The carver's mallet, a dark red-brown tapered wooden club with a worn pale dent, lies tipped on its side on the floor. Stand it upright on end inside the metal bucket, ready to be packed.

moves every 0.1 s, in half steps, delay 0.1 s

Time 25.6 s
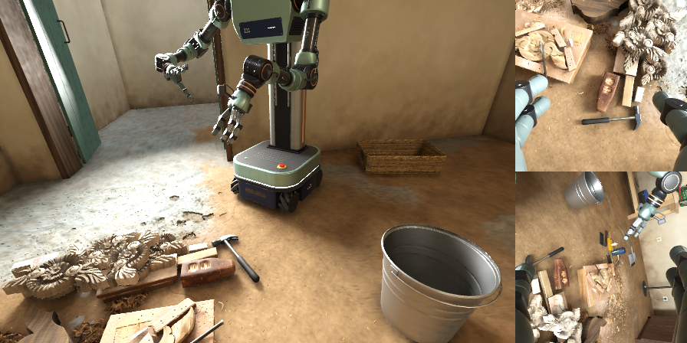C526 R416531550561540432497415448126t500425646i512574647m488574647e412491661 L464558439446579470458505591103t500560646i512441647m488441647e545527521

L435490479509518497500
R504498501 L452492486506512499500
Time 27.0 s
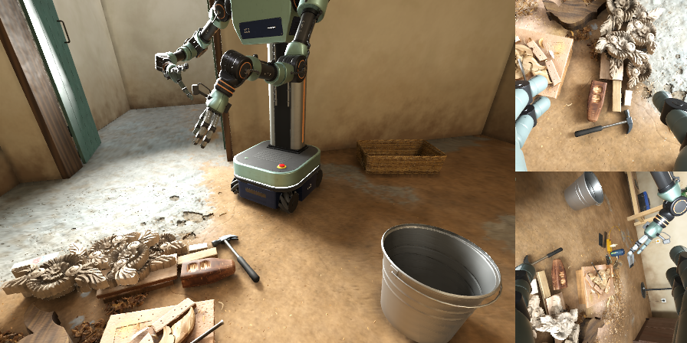C526 R416531549561539431497414448126t500425646i512574647m488574647e411490661 L451556435444581482470500595103t500560646i512441647m488441647e531518508

R502508500e502514498 L502508500e498510498
R502518500e500524498 L502520500e498522498
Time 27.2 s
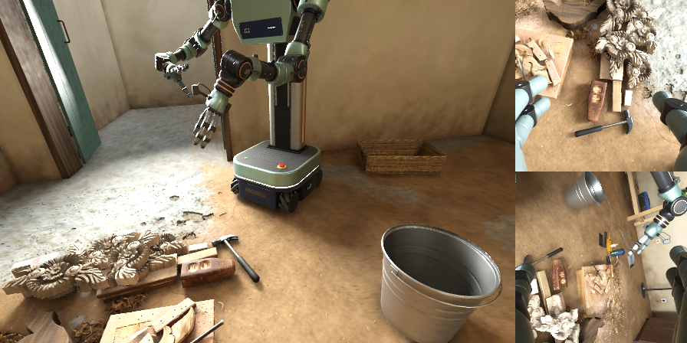C526 R416531550561539432497414448126t500425646i512574647m488574647e411490661 L451557435444581482470500595103t500560646i512441647m488441647e531518508

R502528500e498532500 L502528500e498532498
R502538500e502542498 L502536500e498538500
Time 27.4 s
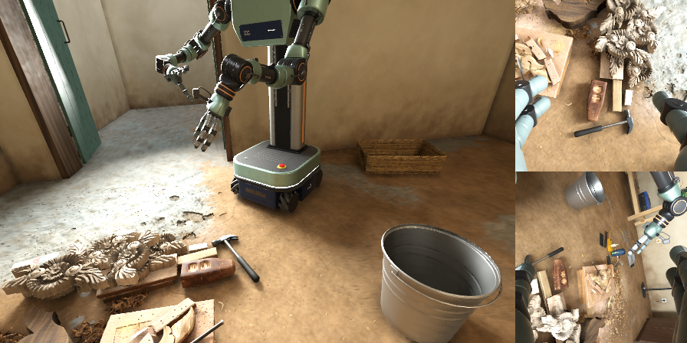C526 R416534550561539432497414448126t500425646i512574647m488574647e411492661 L451560435444581482470500595103t500560646i512441647m488441647e531520508

R502546500e507554497 L502546500e500540500
R502548500e509556495 L502548500e500540500
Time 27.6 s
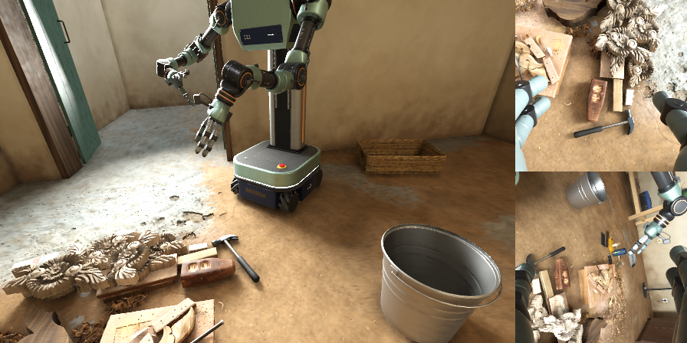C526 R416539550561539431497414448126t500425646i512574647m488574647e411497661 L451565435444581482470500595103t500560646i512441647m488441647e531524508

R502542500e504546499 L502540500e498538500
R502538502e500542498 L502538500e498538500
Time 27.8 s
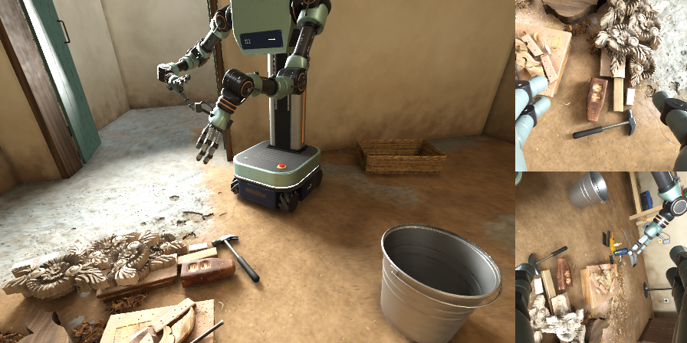C526 R416544549561539431497414449126t500425646i512574647m488574647e412503660 L451570435444581482470500595103t500560646i512441647m488441647e531529508

R502538502e500542498 L502538500e498538500
R502534500e500540500 L500536500e498538498
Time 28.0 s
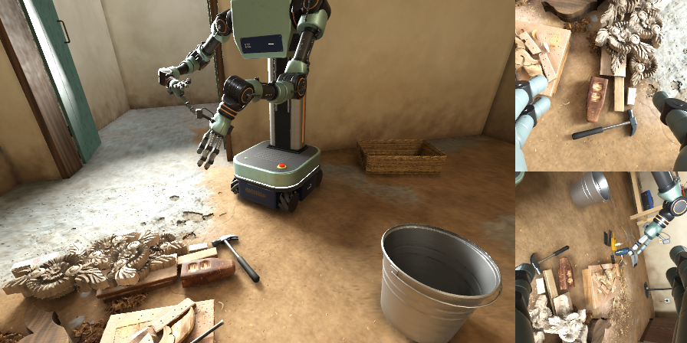C526 R416549550561539432497414448126t500425646i512574647m488574647e412508660 L451575435444581482470500595103t500560646i512441647m488441647e531533508

R502536500e500540498 L500536500e498538500
R502536500e500540500 L502536500e498540500
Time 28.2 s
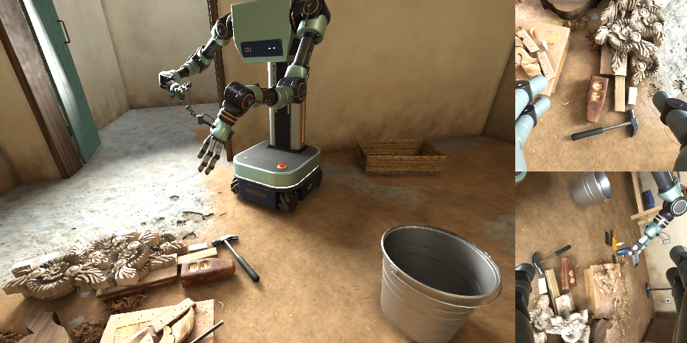C526 R416553550561539432497414448126t500425646i512574647m488574647e412512660 L451579435444581482470500595103t500560646i512441647m488441647e531538508

R502538500e500542498 L502538500e500540500
R502538500e502544498 L502538500e498538500
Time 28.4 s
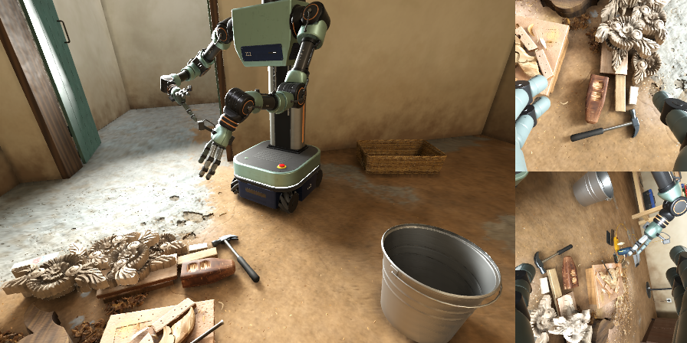C526 R416557550561539431497414448126t500425646i512574647m488574647e412516660 L451582435444581482470500595103t500560646i512441647m488441647e531542508

R502536500e500542498 L502536500e498538500
R500538502e500542498 L502538500e498540500
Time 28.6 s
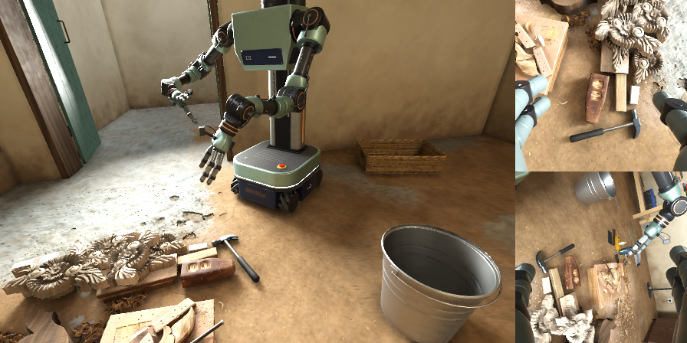C526 R416562549561539431497414448126t500425646i512574647m488574647e413521660 L451588435444581482470500595103t500560646i512441647m488441647e531546508

R500538502e500542500 L502538500e498540500
R502536500e500542500 L500538500e498538500
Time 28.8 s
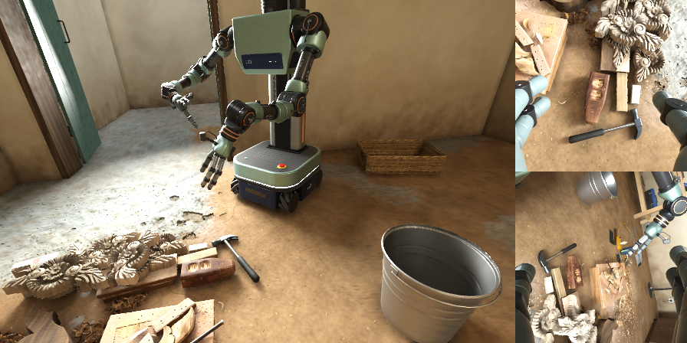C526 R416567550561539431497414448126t500425646i512574647m488574647e412525660 L451592435444581482470500595103t500560646i512441647m488441647e531551508

R502534500e500538500 L500536500e498538500
R502536500e500542500 L502536500e498540500
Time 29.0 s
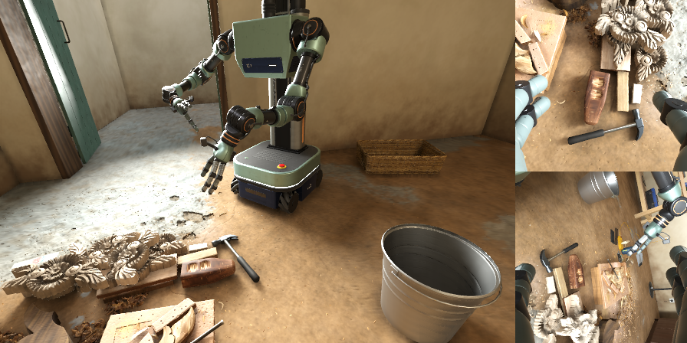C526 R416571550561539431497414448126t500425646i512574647m488574647e412530660 L451597435444581482470500595103t500560646i512441647m488441647e531555508

R502538500e500542498 L502538500e500540500
R502540500e502544498 L502540500e498540500
